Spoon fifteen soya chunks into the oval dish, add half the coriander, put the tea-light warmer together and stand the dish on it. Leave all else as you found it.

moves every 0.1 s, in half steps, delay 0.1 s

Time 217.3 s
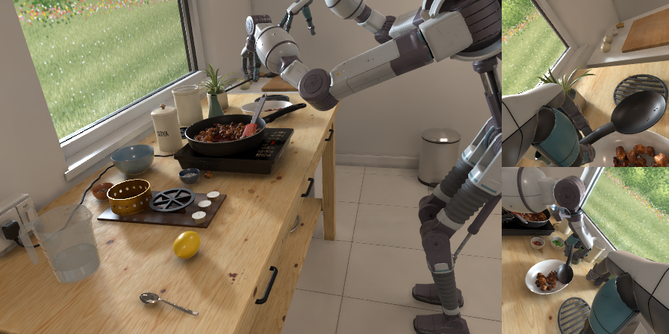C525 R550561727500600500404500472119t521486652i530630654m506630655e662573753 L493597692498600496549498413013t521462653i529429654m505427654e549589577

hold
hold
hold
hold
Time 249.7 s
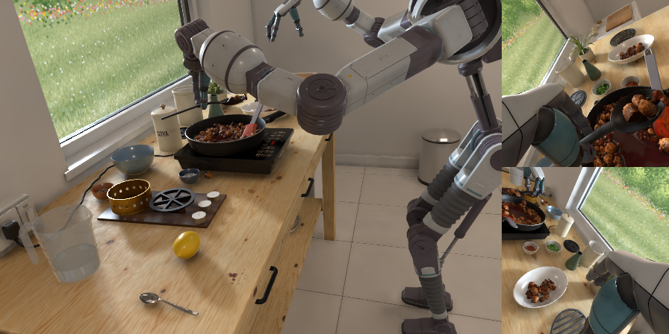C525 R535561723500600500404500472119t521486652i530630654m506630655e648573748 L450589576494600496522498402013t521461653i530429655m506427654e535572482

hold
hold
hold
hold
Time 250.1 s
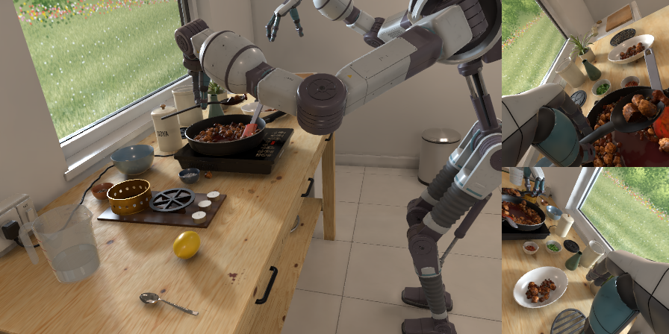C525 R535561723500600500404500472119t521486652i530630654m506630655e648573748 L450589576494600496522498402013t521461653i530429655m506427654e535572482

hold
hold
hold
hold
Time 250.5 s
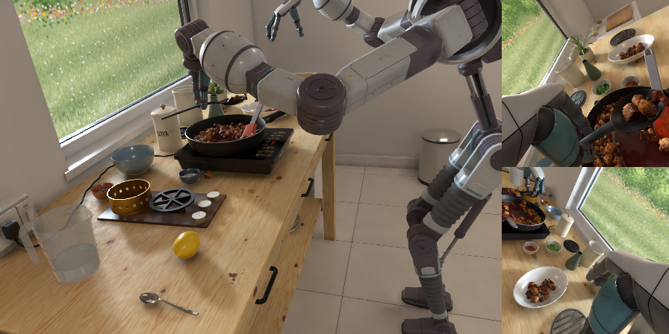C525 R535561723500600500404500472119t521486652i530630654m506630655e648573748 L450589576494600496522498402013t521461653i530429655m506427654e535572482

hold
hold
hold
hold
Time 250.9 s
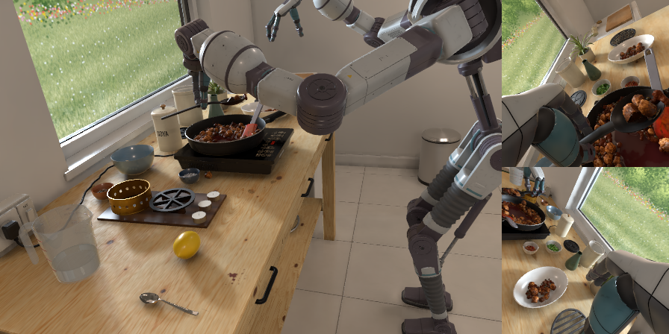C525 R535561723500600500404500472119t521486652i530630654m506630655e648573748 L450589576494600496522498402013t521461653i530429655m506427654e535572482

hold
hold
hold
hold
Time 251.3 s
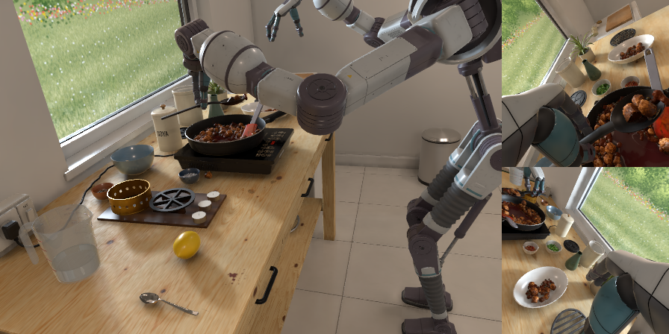C525 R535561723500600500404500472119t521486652i530630654m506630655e648573748 L450589576494600496522498402013t521461653i530429655m506427654e535572482

hold
hold
hold
Lt504483495m500503500
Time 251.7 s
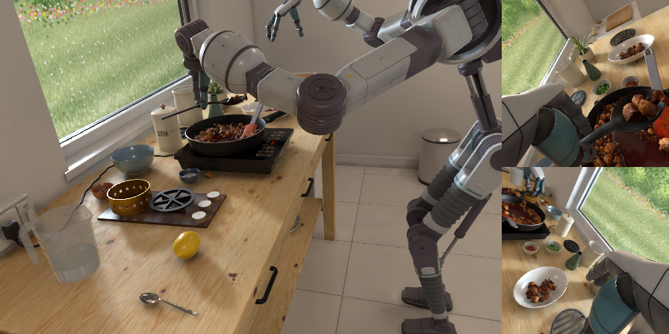C525 R535561723500600500404500472119t521486652i530630654m506630655e648573748 L450589576494600496522498402013t521461653i530429655m506427654e535572482

hold
hold
hold
hold
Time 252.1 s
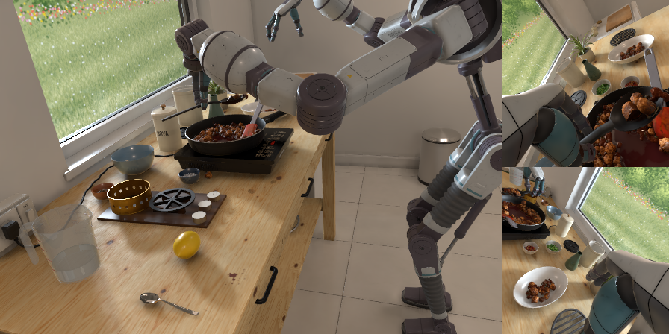C525 R535561723500600500404500472119t521486652i530630654m506630655e648573748 L450589576494600496522498402013t522461653i530429655m506427655e535572482

hold
hold
hold
hold
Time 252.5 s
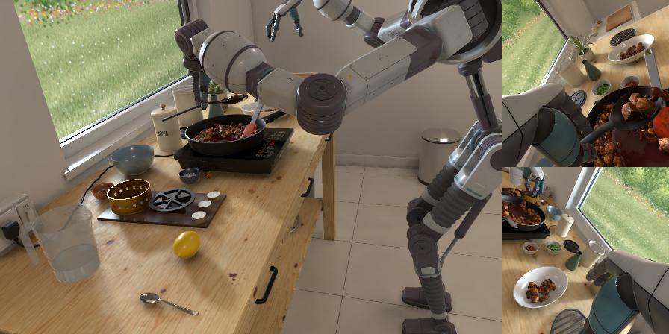C525 R535561723500600500404500472119t521486652i530630654m506630655e648573748 L450589576494600496522498402013t522461653i530429655m506427655e535572482

hold
hold
hold
hold
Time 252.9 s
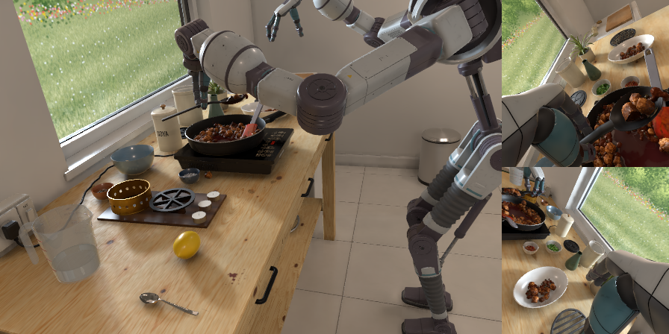C525 R535561723500600500404500472119t521486652i530630654m506630655e648573748 L450589576494600496522498402013t522461653i530429655m506427655e535572482

hold
hold
hold
hold
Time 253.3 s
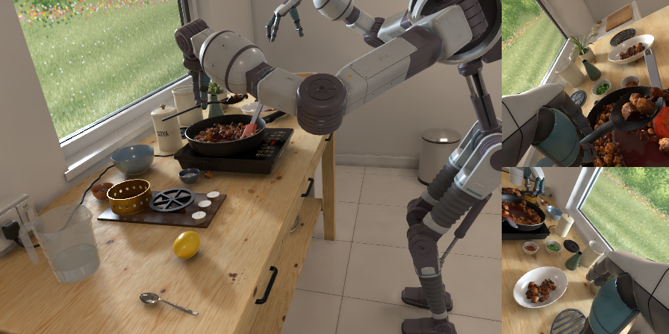C525 R535561723500600500404500472119t521486652i530630654m506630655e648573748 L450589576494600496522498402013t522461653i530429655m506427655e535572482

hold
hold
hold
hold
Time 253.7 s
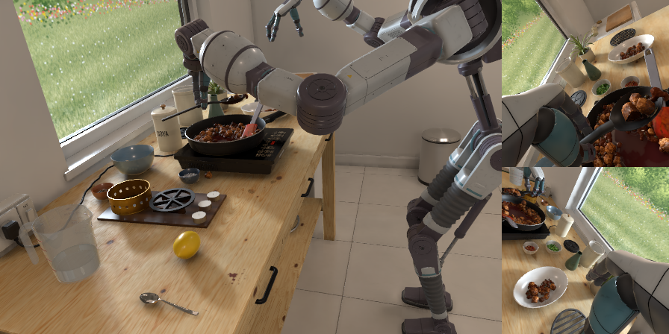C525 R535561723500600500404500472119t521486652i530630654m506630655e648573748 L450589576494600496522498402013t522461653i530429655m506427655e535572482

Lt502484495m500503498
hold
hold
hold
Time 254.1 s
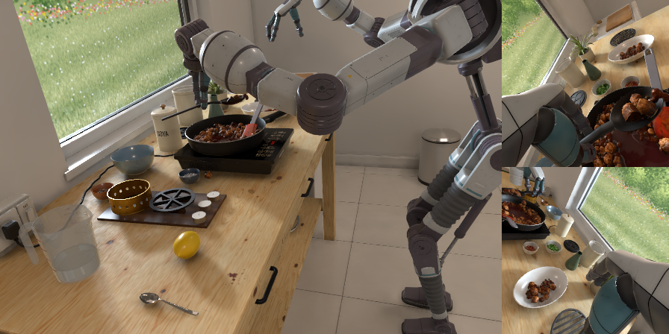C525 R535561723500600500404500472119t521486652i530630654m506630655e648573748 L450589576494600496522498402013t522461653i530429655m506428654e535572482

hold
hold
hold
hold
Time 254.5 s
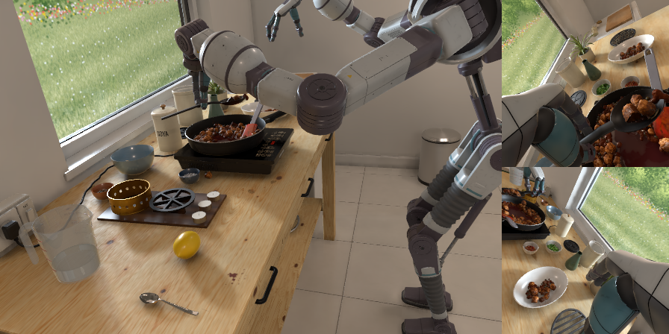C525 R535561723500600500404500472119t521486652i530630654m506630655e648573748 L450589576494600496522498402013t522461653i530429655m506428654e535572482

hold
hold
hold
hold
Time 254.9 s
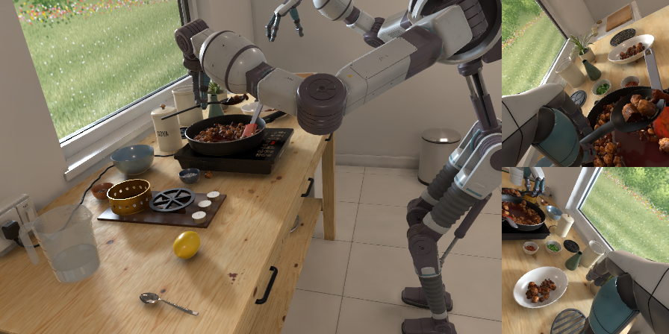C525 R535561723500600500404500472119t521486652i530630654m506630655e648573748 L450589576494600496522498402013t522461653i530429655m506428654e535572482

hold
hold
hold
hold
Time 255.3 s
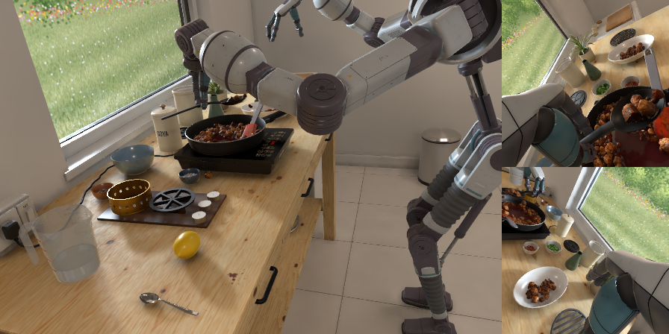C525 R535561723500600500404500472119t521486652i530630654m506630655e648573748 L450589576494600496522498402013t522461653i530429655m506427654e535572482

hold
L507496521500496500500
L512490544500494500500
L519484568500492500500
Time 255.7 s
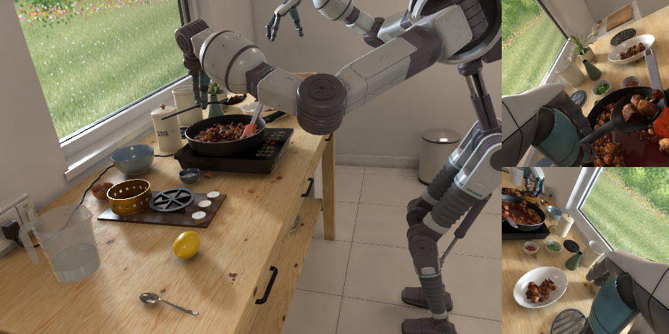C525 R535560723500600500404500472119t521486652i530630654m506630655e648573748 L451588578494600496524498403013t522461653i530429655m506428654e534572484

L523480578500490500500
L527482588501490501500
L527484588500490503500
L527488588500490503500e481496546
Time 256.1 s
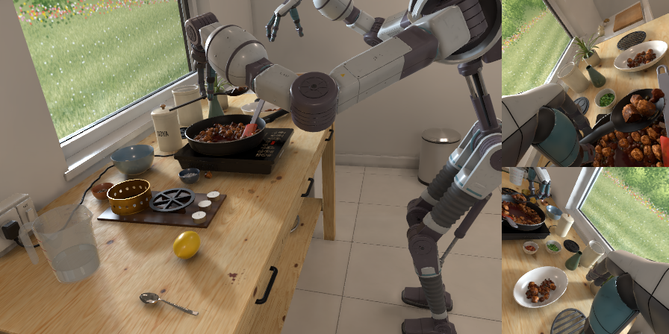C525 R535561723500600500404500472119t521486652i530630654m506630655e648573748 L456585595494600496530498405013t522461653i530429655m506427654e530573493

L526488589501490501500e482494548
L526492589501490501500
L527498591501490501500
L528502590501490501500
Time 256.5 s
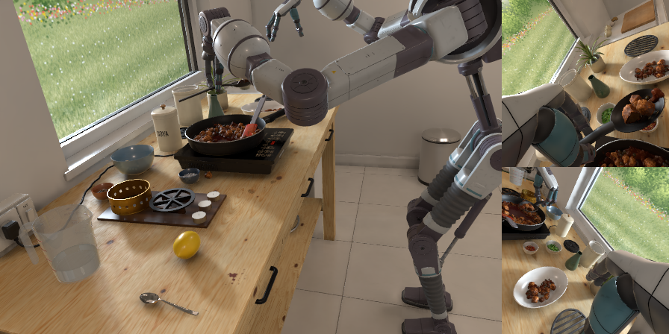C525 R535561723500600500404500472119t521486652i530630654m506630655e648573748 L461583614493600495537498407013t522461653i530429655m506427654e527572504

L527504588501490501500
L526510584500490503500
L524520582500490503500
L523530578501492501500
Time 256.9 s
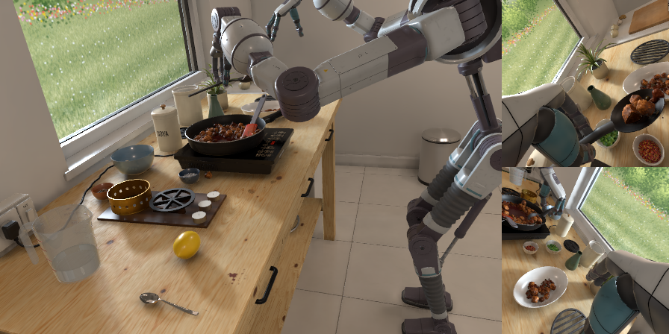C525 R535561723500600500404500472119t521486652i530630654m506630655e648573748 L467584632493600495544499410013t522461653i530429655m506427654e524574517

L522538574501492501500e498516547
L522548568500492503500
L520554567500492503500
L520562564501494501500
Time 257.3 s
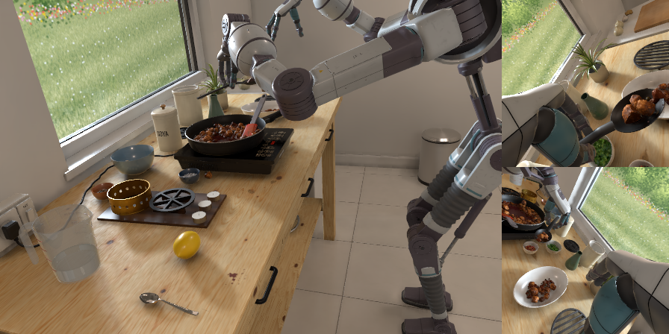C525 R535561723500600500404500472119t521486652i530630654m506630655e648573748 L471593647492600494550499413013t522461653i530429655m506427654e524578527

L519566563501494501500
L518566555501494501500
L516558551501494501500
L512546541501494501500
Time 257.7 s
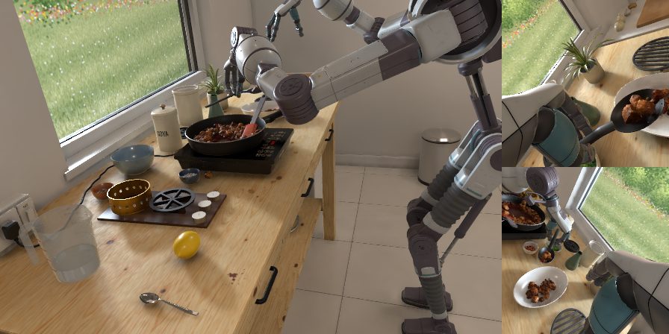C525 R535561723500600500404500472119t521486652i530630654m506630655e648573748 L475606660492600495554500416013t522461653i530429655m506427654e526584537

L509534530
L507518516501498501500
hold
L500500500
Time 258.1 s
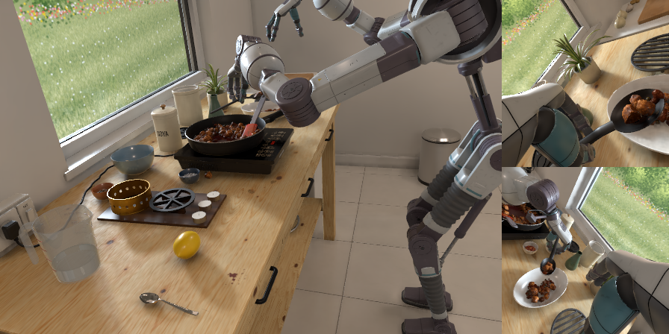C525 R535561723500600500404500472119t521486652i530630654m506630655e648573748 L477613665492600495556500417013t522461653i530429655m506427654e528587540

hold
hold
hold
hold
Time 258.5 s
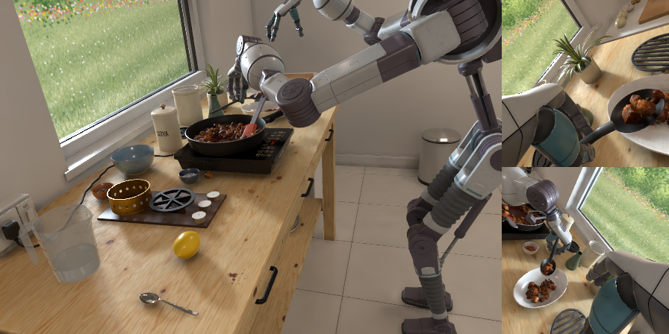C525 R535561723500600500404500472119t521486652i530630654m506630655e648573748 L477613665491600495556501417013t522461653i530429655m506427654e528587540

hold
hold
hold
hold
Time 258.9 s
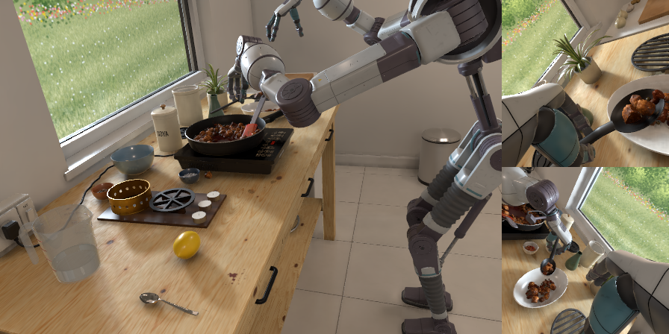C525 R535561723500600500404500472119t521486652i530630654m506630655e648573748 L477613665491600495556501417013t522461653i530429655m506427654e528587540

hold
hold
hold
L507494504493500513500
